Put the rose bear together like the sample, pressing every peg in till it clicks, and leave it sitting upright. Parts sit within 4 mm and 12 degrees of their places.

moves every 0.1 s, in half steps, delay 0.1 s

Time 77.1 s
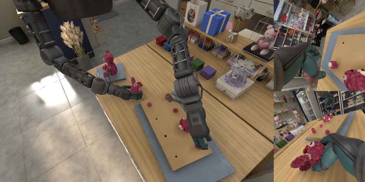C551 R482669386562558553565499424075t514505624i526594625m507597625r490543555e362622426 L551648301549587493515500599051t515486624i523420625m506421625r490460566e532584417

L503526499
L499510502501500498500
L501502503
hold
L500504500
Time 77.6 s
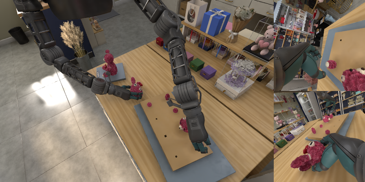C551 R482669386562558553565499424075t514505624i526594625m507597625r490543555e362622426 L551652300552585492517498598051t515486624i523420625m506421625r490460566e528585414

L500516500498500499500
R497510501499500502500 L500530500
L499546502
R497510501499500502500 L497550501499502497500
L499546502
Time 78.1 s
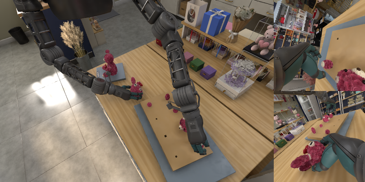C551 R482670386561558553565501424075t514505624i526594625m507597625r490543555e362622426 L551660300552585491518499598051t515486624i523420625m506421625r490460566e524587412

L499534502500500500500
L500518500
hold
hold
hold
Lt502485500i498511501m498512501
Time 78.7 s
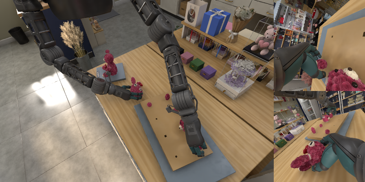C551 R482670386561558554565501424075t514505624i526594625m507597625r490543555e362622426 L551664300552585491518499598051t515486624i523420625m506421625r490460566e520588411

Lt503473499i499513500m498514499
Lt504469496i499519496m499518494
Lt504468493i499519495m500518493
Lt505461486i499519495m500517492
Lt504461486i499518494m500517492
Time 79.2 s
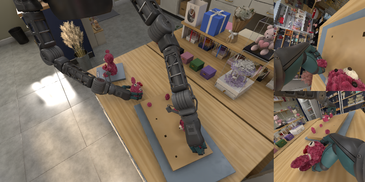C551 R482670386561558554565501424075t514505624i526594625m507597625r490543555e362622426 L551664300552585492518499598027t516474626i523430625m504434624r490460566e521588411

Lt503459485i499518494m501517492
Lt503460485
hold
hold
L500488500
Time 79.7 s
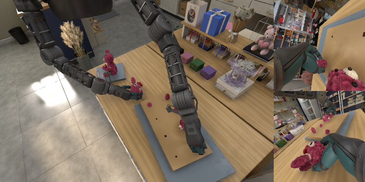C551 R482670386561558554565501424075t514505624i526594625m507597625r490543555e362622426 L551664300552585492518499598026t516473627i524431625m503434623r490460566e521588411

L500474500
Rt499554485i497470498 L500456500499500502500
L499448502502500505500
L499440506506500511500
L499436511510498518500
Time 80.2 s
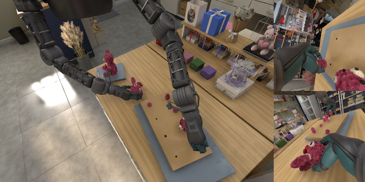C551 R482670386561558554565501424075t514505624i526594625m507597625r490543555e362622426 L551657300551586492518499598026t516473627i524430625m503434623r490460566e526587414

L498432519512498526500
L495434531514496531500
L492442541515496535500
L488452545516496536500
L488462550516494536500e533482524
